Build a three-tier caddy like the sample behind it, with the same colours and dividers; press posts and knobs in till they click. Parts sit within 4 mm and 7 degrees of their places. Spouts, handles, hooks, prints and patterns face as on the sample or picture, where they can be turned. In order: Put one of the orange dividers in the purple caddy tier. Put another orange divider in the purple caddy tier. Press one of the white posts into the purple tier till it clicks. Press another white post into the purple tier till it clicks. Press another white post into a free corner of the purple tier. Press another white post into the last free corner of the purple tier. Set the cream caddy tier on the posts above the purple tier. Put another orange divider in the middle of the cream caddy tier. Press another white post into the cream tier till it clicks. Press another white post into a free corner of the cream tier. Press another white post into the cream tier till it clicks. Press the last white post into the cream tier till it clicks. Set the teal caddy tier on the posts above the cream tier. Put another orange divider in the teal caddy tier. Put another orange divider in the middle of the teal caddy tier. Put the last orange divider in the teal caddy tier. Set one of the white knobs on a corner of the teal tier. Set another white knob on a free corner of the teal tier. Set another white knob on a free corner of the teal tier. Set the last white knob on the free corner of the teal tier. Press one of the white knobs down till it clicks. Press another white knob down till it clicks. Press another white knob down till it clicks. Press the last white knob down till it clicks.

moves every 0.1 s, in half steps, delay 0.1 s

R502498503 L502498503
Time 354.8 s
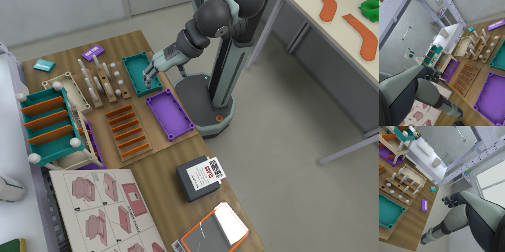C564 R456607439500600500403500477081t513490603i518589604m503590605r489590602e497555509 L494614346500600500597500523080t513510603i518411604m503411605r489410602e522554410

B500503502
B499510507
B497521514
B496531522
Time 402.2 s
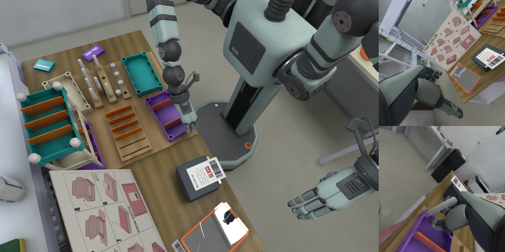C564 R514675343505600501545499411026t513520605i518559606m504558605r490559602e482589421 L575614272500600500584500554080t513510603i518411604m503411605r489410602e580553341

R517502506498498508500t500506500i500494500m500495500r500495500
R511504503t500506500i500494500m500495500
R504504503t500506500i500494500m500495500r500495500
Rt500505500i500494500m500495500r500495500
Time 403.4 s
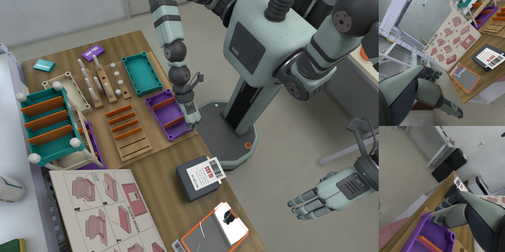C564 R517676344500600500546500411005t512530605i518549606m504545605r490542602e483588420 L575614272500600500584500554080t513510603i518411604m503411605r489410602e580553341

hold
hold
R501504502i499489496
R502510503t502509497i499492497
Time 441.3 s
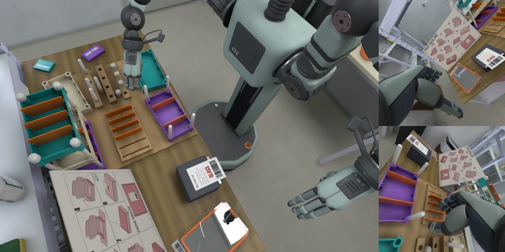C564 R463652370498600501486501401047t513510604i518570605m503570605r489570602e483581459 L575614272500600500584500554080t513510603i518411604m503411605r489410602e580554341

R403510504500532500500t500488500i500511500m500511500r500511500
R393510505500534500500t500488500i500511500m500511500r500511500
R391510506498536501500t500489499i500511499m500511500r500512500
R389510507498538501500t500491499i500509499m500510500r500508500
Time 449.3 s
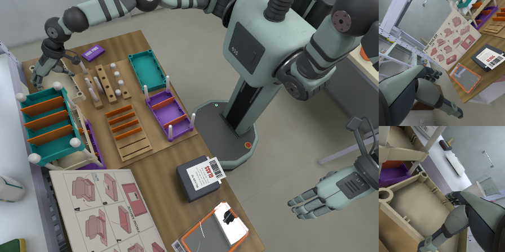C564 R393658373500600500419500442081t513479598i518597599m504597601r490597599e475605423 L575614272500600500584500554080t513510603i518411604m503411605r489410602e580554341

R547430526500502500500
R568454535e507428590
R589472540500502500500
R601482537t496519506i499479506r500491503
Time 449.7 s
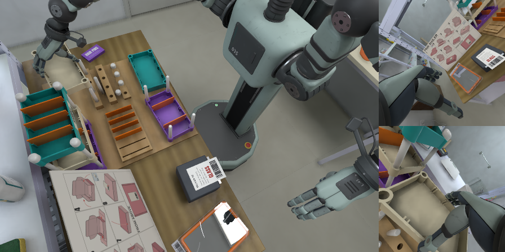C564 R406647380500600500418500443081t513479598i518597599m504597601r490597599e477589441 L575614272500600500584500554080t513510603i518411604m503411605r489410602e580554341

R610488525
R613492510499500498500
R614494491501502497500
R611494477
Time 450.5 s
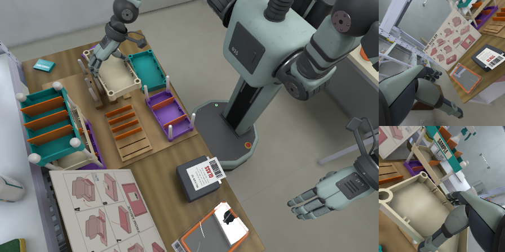C564 R453644374499600500417500445081t513478598i518597600m504596601r490596599e486575452 L575614272500600500584500554080t513510603i518411604m503411605r489410602e580554341

R605494462e518478455
R605494462499502498500
R605492462t497517506r501491503
R604492465502502499500
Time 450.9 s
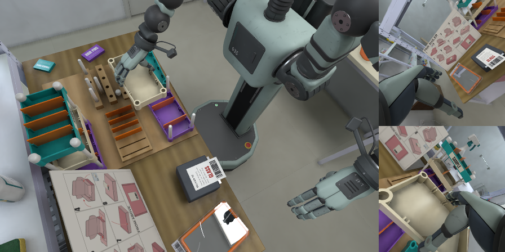C564 R475643365500600500416500445081t513478598i518596600m504596601r490596599e492569442 L575614272500600500584500554080t513510603i518411604m503411605r489410602e580554341

R600494467
R594498468500502500500
R573516475
R550534483
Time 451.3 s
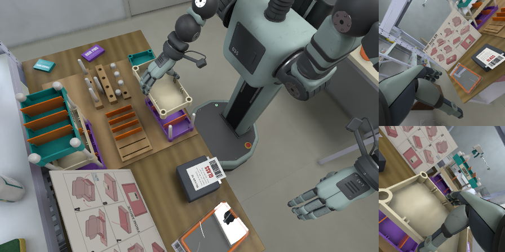C564 R492644359499600500416500446081t513477597i518596600m504596601r490595599e501564429 L575614272500600500584500554080t513510603i518411604m503411605r489410602e580554341

R524538493
R509532500t497516505i499481505r500491503
R502518503
hold
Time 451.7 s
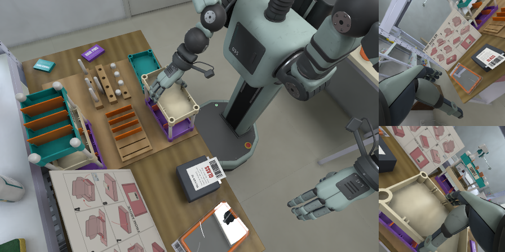C564 R495651358500600500416500446081t513478598i518596600m504596601r490595599e501566424 L575614272500600500584500554080t513510603i518411604m503411605r489410602e580554341

hold
hold
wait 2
Rm500490503r501490503
hold
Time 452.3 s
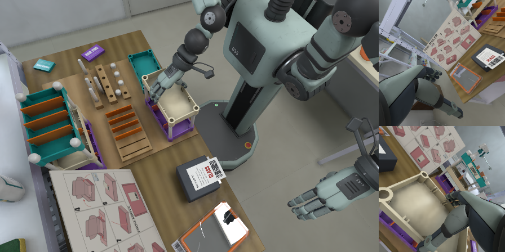C564 R495651358500600500416500446081t514478598i517596600m503596602r490595599e501566424 L575614272500600500584500554080t513510603i518411604m503411605r489410602e580554341

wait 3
R498498501
R497498502
hold
Rt494515505i500480506m501490502r501489503
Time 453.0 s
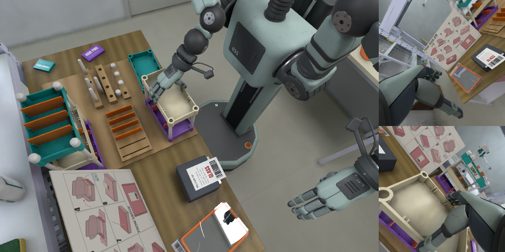C564 R495651358500600500416500446081t514478598i517596600m503596602r490595599e501566424 L575614272500600500584500554080t513510603i518411604m503411605r489410602e580554341

R502498503
hold
R499502503496500497500
R497506502494500497500
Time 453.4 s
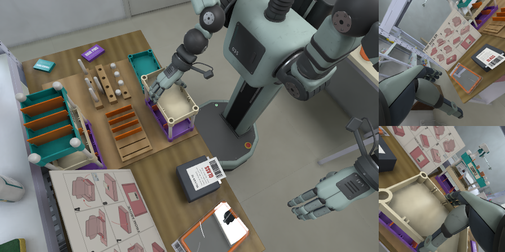C564 R495651358500600500416500446081t513478598i518596600m504596602r490595599e500567424 L575614272500600500584500554080t513510603i518411604m503411605r489410602e580554341

R495510503
R497512504497500499500
R501514502
R501514502
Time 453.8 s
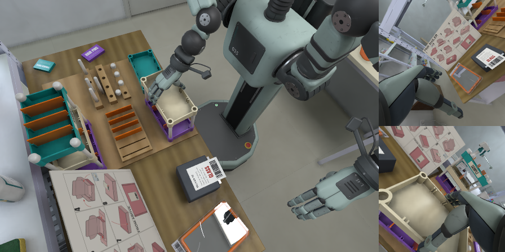C564 R494654358502600497416500446081t513478597i518596600m504596602r490595599e498568424 L575614272500600500584500554080t513510603i518411604m503411605r489410602e580554341

R501516502e490514490
R502518503
R500514504
R500504504
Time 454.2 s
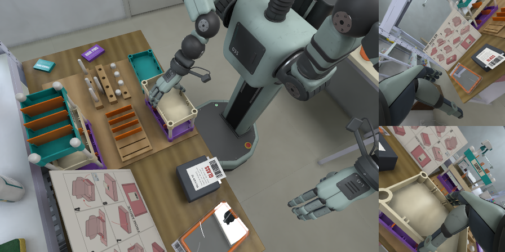C564 R494658357502600497416500446081t513478598i518596600m504596602r490595599e497570422 L575614272500600500584500554080t513510603i518411604m503411605r489410602e580554341

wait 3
Rt496515505r500488504
hold
hold
Rt498509504i499489504m500495501r500493502
Rt500501500i500499500m500499500r500499500
Rt500499500i500501500m500501500r500501499
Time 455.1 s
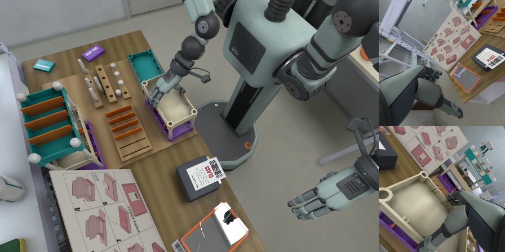C564 R494658358502600497416500446081t514475597i518599599m504597601r490597599e497570422 L575614272500600500584500554080t513510603i518411604m503411605r489410602e580554341

Rt499499499m500501499
R501500502500500500500i500499500r500500499
Rt501499499i500500499m500501499r500501499
Rt499497497i500503497m500504497r500504497
Rt499494493i500508493m500509493r500508494
Ri500507494m500508494r500509494
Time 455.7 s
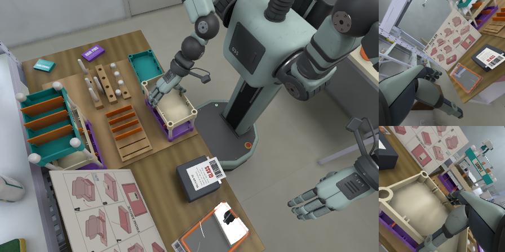C564 R494658357502600497416500446081t514473594i518600597m504600599r490599597e497570422 L575614272500600500584500554080t513510603i518411604m503411605r489410602e580554341

Rt499499498i500504497r500506496
R499494503t499502502
R499480503
R498466501t500502502
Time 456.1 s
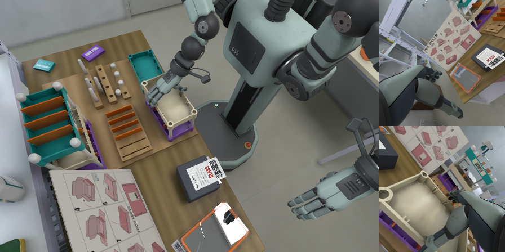C564 R494657357502600497416500446081t513471592i518606593m504607594r490606592e497570423 L575614272500600500584500554080t513510603i518411604m503411605r489410602e580554341

R495458498
R494462497500496500500t500503502i500498502m500497502r500496503
R493478495500488500500t500506504i500494504m500493505r500493505
R487492493500478500500t500509506i500491506m500490507r500490507
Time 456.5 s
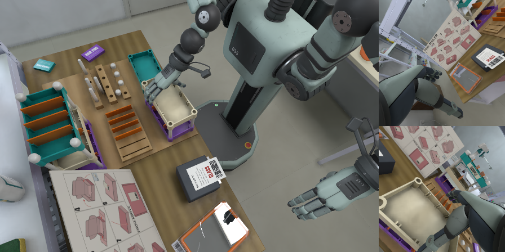C564 R493650357501600497417500444081t513473593i518605594m504605595r490605593e498568427 L575614272500600500584500554080t513510603i518411604m503411605r489410602e580554341

R480498488500470500500t500510506i500489507m500489507r500489507
R473498485498464501500t500508505i500490507m500489507r500489506
R470498483498462501500i500490506m500489504r500488504
R469496481498462501500t500504502i500489504m500488502r500488502
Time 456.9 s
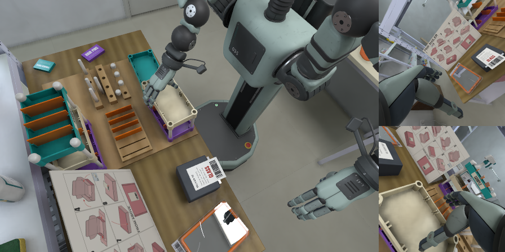C564 R488649353502600498432499427081t513484600i518594602m504592604r490592601e491571433 L575614272500600500584500554080t513510603i518411604m503411605r489410602e580554341

R469498481500462500500t500505503i500488503m500488501r500489500
R468498479500460500500t500506503i500490501m500489500r500490500
R468498479500460500500t500509503i500491500m500490500r500490500
R469498481499462503500t500511502i500491500m499489500r500489500e473530506
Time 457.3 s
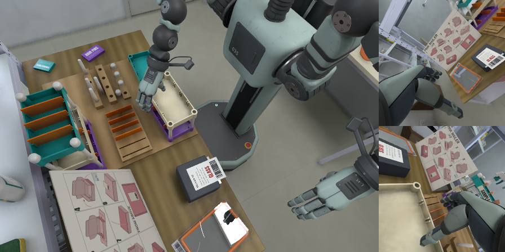C564 R481649349502600499455500411076t513490603i518580606m504578605r490578602e486577437 L575614272500600500584500554080t513510603i518411604m503411605r489410602e580554341

R469496481499462503500t500509501i500490500m499489500r500489500
R469496481498462501500t500509500i500489500m500489500r500489500
R471500482500460500500t500509500i500489500m500489500r500489500
R474502482501460502500t500510500i500489500m500489500
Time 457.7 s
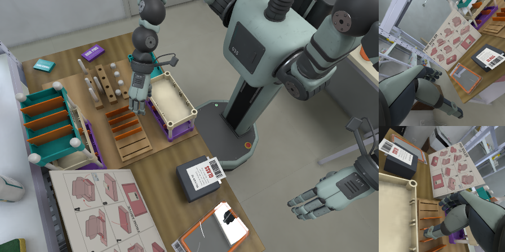C564 R474648344501600499481499402052t513502605i518567606m503565605r490564602e482582436 L575614272500600500584500554080t513510603i518411604m503411605r489410602e580553341

R475502484501460502500t500510500i500494500m500495500r500495500
R476502486498462501500t500510500i500494500m500496500r500496500
R480504488498462501500t500510500i500496500
R481508490500462500500t500511500
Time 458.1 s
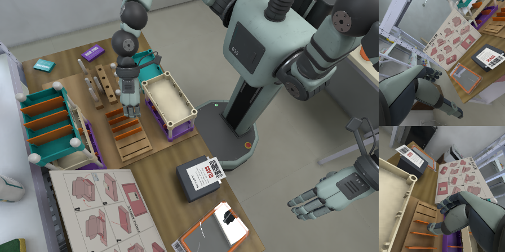C564 R469649340501600500510500400032t513513605i518558606m503557605r490557602e481585431 L575614272500600500584500554080t513510603i518411604m503411605r489410602e580553341

R482508489501462502500t500506499i500495499m500497500
R482510489501462502500t500502500i500499500m500499500
R483510491498464501500t500503500
R480524488498472501500t500502500m500501500
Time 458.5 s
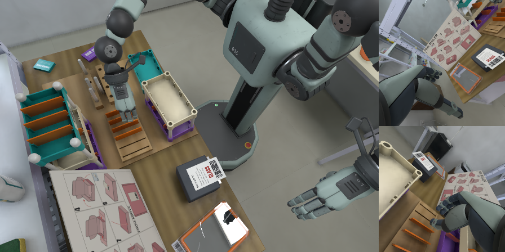C564 R465651338500600500537500407021t513521605i518554605m503555605r490556602e481589423 L575614272500600500584500554080t513510603i518411604m503411605r489410602e580553341

R469552481i500501500
R469576481
R480590488500500500500
R491582496
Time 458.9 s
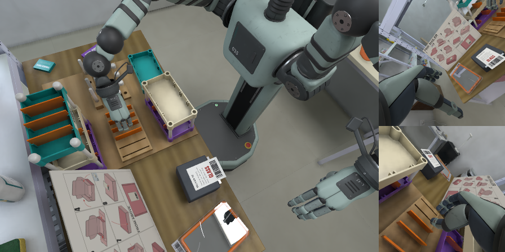C564 R459664334500600500546500411020t513523605i518555606m503556605r490556602e480600415 L575614272500600500584500554080t513510603i518411604m503411605r489410602e580553341

R500556500
R502530503
hold
hold
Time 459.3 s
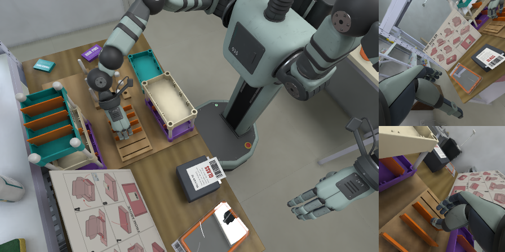C564 R458675333500600500546500411020t513523605i518556606m503556605r490556602e479605414 L575614272500600500584500554080t513510603i518411604m503411605r489410602e580553341

hold
Rt500502500i500498500m500499500r500498500
Rt500509498i500495499m500497499
Rt500502500i500498500m500499500
Rm500499500
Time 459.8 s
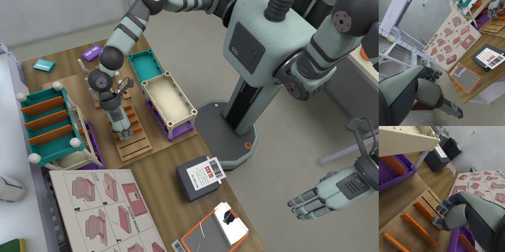C564 R458675333500600500545500411012t513528604i518552605m503554605r490554602e479605414 L575614272500600500584500554080t513510603i518411604m503411605r489410602e580553341

hold
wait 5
R504512503
R504524503t500502500i500498500m500498500r500498500
R504532503i500499500m500499500r500497500
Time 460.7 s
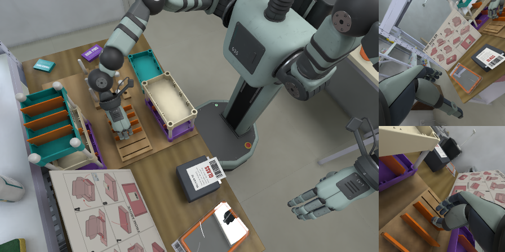C564 R459677333500600500545500411015t513526604i518553605m503553605r490554602e478606414 L575614272500600500584500554080t513510603i518411604m503411605r489410602e580553341

R501528502t500506499i500496499m500498500
R503518501t500502500i500498500m500498500
Rt500503499i500498499m500499499
Rt500499500i500500501m500499500
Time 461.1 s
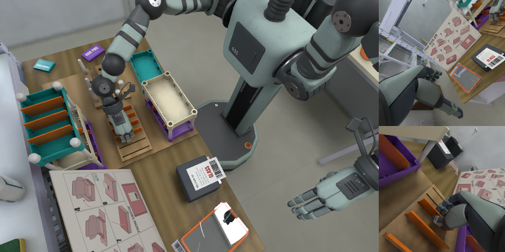C564 R459681333500600500545500411009t513529604i518550605m503551605r490551602e478609413 L575614272500600500584500554080t513510603i518411604m503411605r489410602e580553341

Rt500502500i500499500r500497500
Rt500505499i500497499m500498500r500494500
Rt500501501i500497500r500497500
Rt500503500i500496500m500495500r500496500
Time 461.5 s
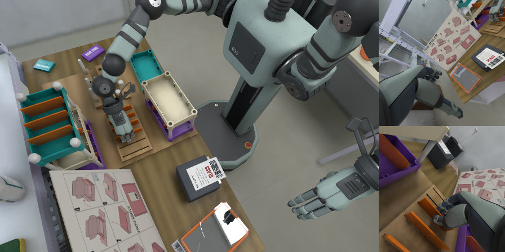C564 R459681333500600500545500411004t513532604i518548605m503550605r490547602e478609413 L575614272500600500584500554080t513510603i518411604m503411605r489410602e580553341

Rt500497501r500495500
Ri500495500m500496500
Rm500495500r500500499
Rt500504499i500499499m500500499r500499499
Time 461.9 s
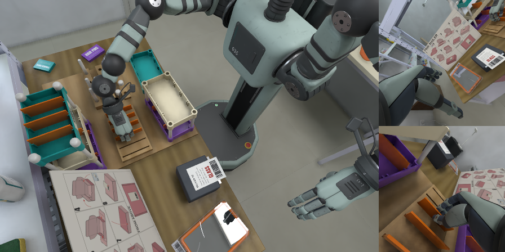C564 R459681333500600500545500411003t513529605i518544606m503545605r490543602e478608413 L575614272500600500584500554080t513510603i518411604m503411605r489410602e580553341

Rt500509497i499498498m500500499r500499499
Rt500509497r499500500
R502496503i499497499m500499500r500499500
R502486503i500496499
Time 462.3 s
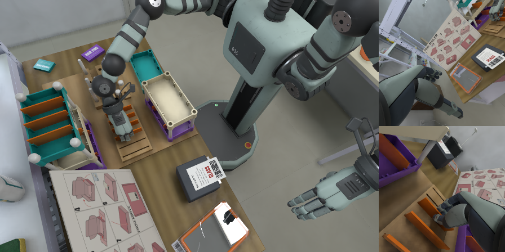C564 R459681333500600500546500411000t512532604i517544605m503545604r489545602e478608413 L575614272500600500584500554080t513510603i518411604m503411605r489410602e580553341

R499468503t501506499r501498499
R499440503r501497499
R501416502
R504396503
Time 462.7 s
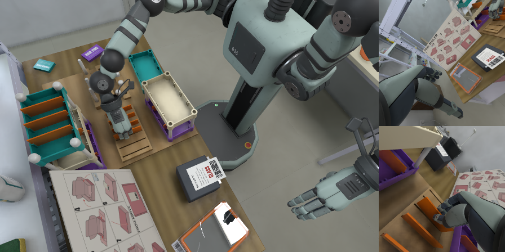C564 R459673333500600500545500411000t513532604i518544605m503544605r490543602e479602415 L575614272500600500584500554080t513510603i518411604m503411605r489410602e580553341

R508390507
R524392519e513446523
R540402530502496499500
R560424546501490497500
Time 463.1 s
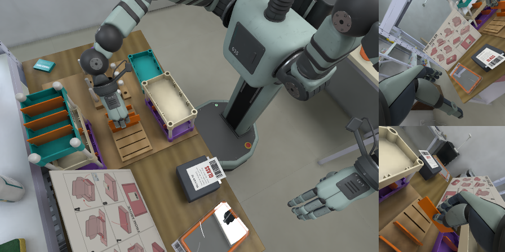C564 R462650335500600500546500411000t513532605i518544605m503544605r490543602e482589420 L575614272500600500584500554080t513510603i518411604m503411605r489410602e580554341

R578448557498486497500
R589472565498484497500
R592486565498484497500
R587496561501486497500
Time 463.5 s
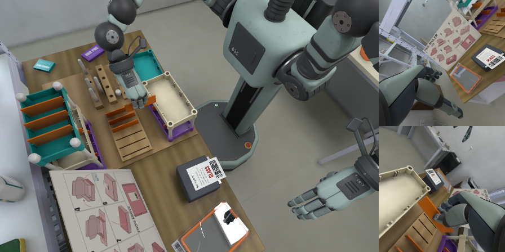C564 R478641347501600499554499416000t513532605i518544605m503544605r490543602e483581436 L575614272500600500584500554080t513510603i518411604m503411605r489410602e580554341

R577498555501488497500
R558504543501492497500
R539510529499494498500
R519518514
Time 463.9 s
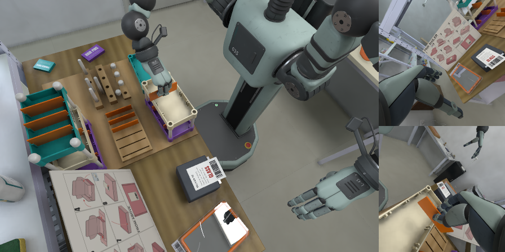C564 R493641357502600499561498420000t513532605i518544605m503544605r490543602e483579445 L575614272500600500584500554080t513510603i518411604m503411605r489410602e580554341

R508522507
R504516503
hold
hold
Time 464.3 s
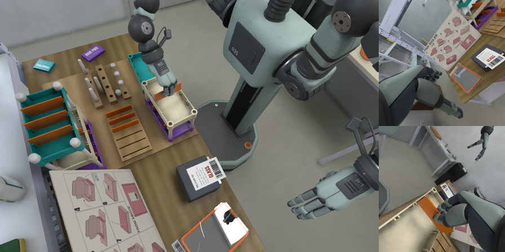C564 R494645358503600499561498421000t513532605i518544605m503544605r490543602e482580445 L575614272500600500584500554080t513510603i518411604m503411605r489410602e580554341

hold
hold
R501500502
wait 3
R502500503501500502500t499506498m500498499
R504504503500500504500
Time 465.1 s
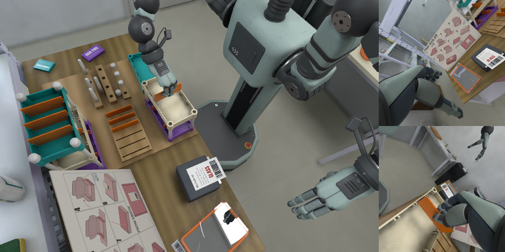C564 R494645358503600499561498421000t513532605i518544605m503544605r490543602e482579445 L575614272500600500584500554080t513510603i518411604m503411605r489410602e580554341

R504508503501500506500e497504495
R504510503e495506496
R502510503
R501512502
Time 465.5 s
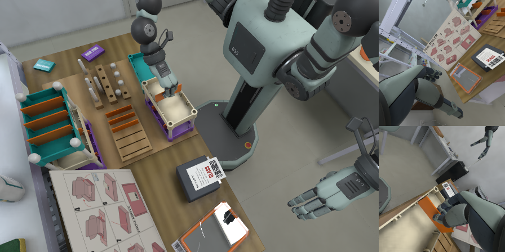C564 R495647358500600500561500421000t513532605i518544605m503544604r490543602e482580445 L575614272500600500584500554080t513510603i518411604m503411605r489410602e580554341

R501510502
R501510502
R501510502
R502510503
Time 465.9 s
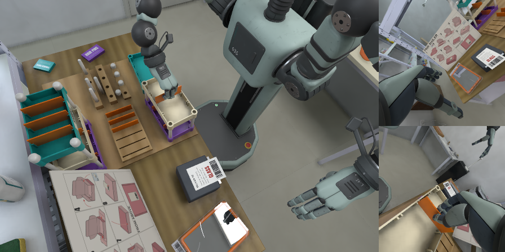C564 R495650358500600500561500421000t513532605i518544605m503544604r490543602e481581444 L575614272500600500584500554080t513510603i518411604m503411605r489410602e580554341

R502510503
R501512502
R501512502
R501510502
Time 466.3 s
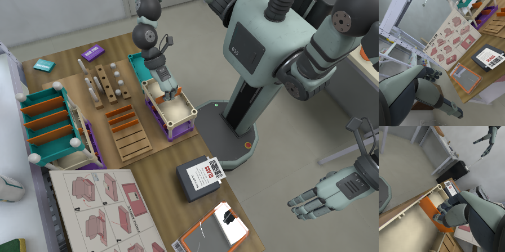C564 R495652358500600500561500421000t513532605i518544605m503544604r490542602e481582444 L575614272500600500584500554080t513510603i518411604m503411605r489410602e580554341

R502510503
R502508503
R501504502
hold
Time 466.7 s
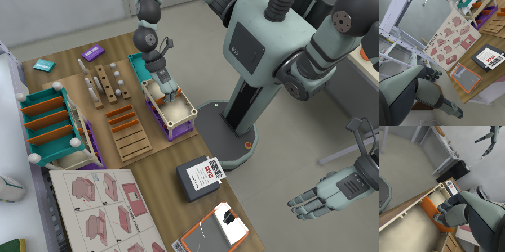C564 R495654358500600500561500421000t513532605i518544605m503544604r490542602e480582443 L575614272500600500584500554080t513510603i518411604m503411605r489410602e580554341

hold
Rt500505499i500497499
Rt500502500i500499500m500499500r500499500
Rt500499500i500501500m500501500r500501500
hold
Ri500501500m500502500r500502500
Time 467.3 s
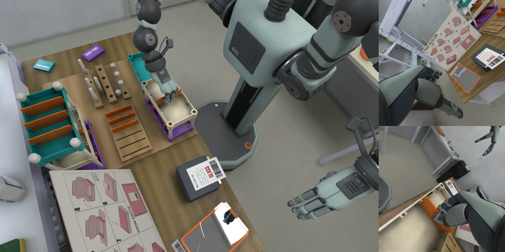C564 R495654358500600500561500421001t513531605i518545605m503544604r490543602e480583443 L575614272500600500584500554080t513510603i518411604m503411605r489410602e580554341

Rt500499500i500501500r500502500
Rt500497500i500503500m500503500r500503500
Rt500494500i500507500m500506501r500508500
Rt500496500m500506501r500508500
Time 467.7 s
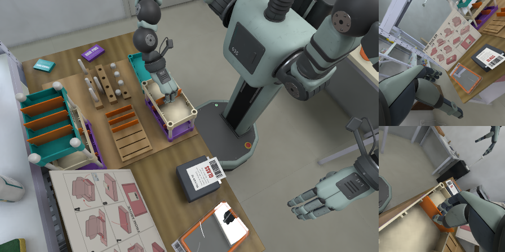C564 R495654358500600500561500421005t513529605i518547605m503547604r490545602e480583443 L575614272500600500584500554080t513510603i518411604m503411605r489410602e580554341

Rm500505501
Rr500503500
hold
R501498502
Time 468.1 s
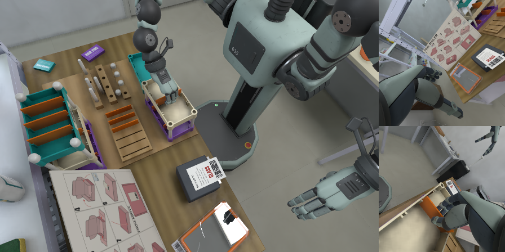C564 R495654358500600500561500421014t513526605i518553606m503552605r490553602e480583443 L575614272500600500584500554080t513510603i518411604m503411605r489410602e580554341

R501488502
R499474503
R495456503
R488446507500502500500
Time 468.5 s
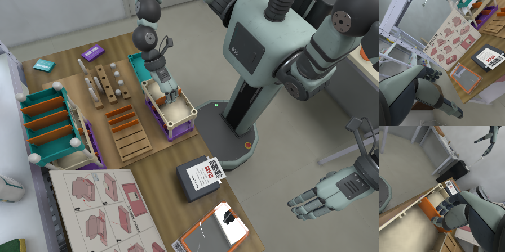C564 R494651358500600500561500421014t513526605i518553606m503553605r490553602e482581444 L575614272500600500584500554080t513510603i518411604m503411605r489410602e580554341

R480460509500506500500t500496500i500504500m500504500r500504500
R472480511500510500500t500495500i500505500m500505500r500505500
R451498516500514500500
R431508520500518500500
